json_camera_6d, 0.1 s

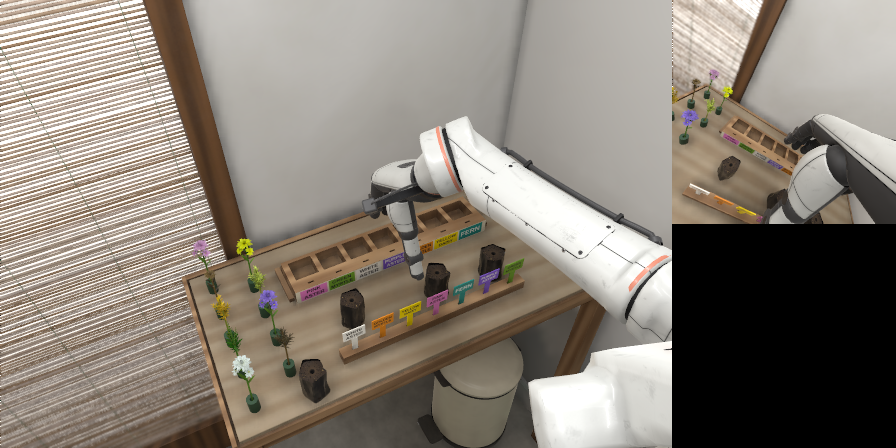R 107 24 938, 8 72 68, -33 -63 70, 136, tips 21 -16 175, 30 148 177, 6 149 178, -18 150 173, -40 147 146. Base. Camera 918, -8 -72 -68
{"arm": {"position": [0.107, 0.024, 0.938], "rotation": [-0.942, 0.278, -0.186, -0.326, -0.630, 0.705], "gripper": 0.136, "thumb": [0.021, -0.016, 0.175], "index": [0.030, 0.148, 0.177], "middle": [0.006, 0.149, 0.178], "ring": [-0.018, 0.150, 0.173], "little": [-0.040, 0.147, 0.146]}, "base": [0.000, 0.000, 0.000]}

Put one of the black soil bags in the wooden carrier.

{"arm": {"position": [0.109, 0.038, 0.952], "rotation": [-0.942, 0.278, -0.187, -0.325, -0.630, 0.705], "gripper": 0.136, "thumb": [0.021, -0.015, 0.175], "index": [0.030, 0.148, 0.177], "middle": [0.006, 0.149, 0.178], "ring": [-0.018, 0.150, 0.173], "little": [-0.040, 0.147, 0.146]}, "base": [0.000, 0.000, 0.000]}
